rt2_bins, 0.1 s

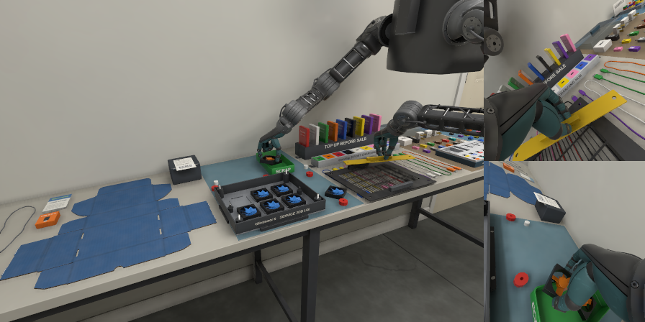R 604 -44 864, -1 0 -100, 80 -60 -1, 36, tips 15 13 124, 15 82 125, 7 45 63, -10 43 56. L 157 61 864, 0 -3 -100, 1 100 -3, 7, tips 14 -35 124, 23 -57 125, 6 -58 125, -10 -43 56. Base. Camera 828 980 1292, -10 -92 -38, -99 13 -6

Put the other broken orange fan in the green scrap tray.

0 128 128 128 128 128 128 200 128 128 128 128 128 128 128 128 128 128 128 128 128 128 128 128 128 128 255 128 128 128 128 128 128 128 128 128 128 128 128 116 125 128
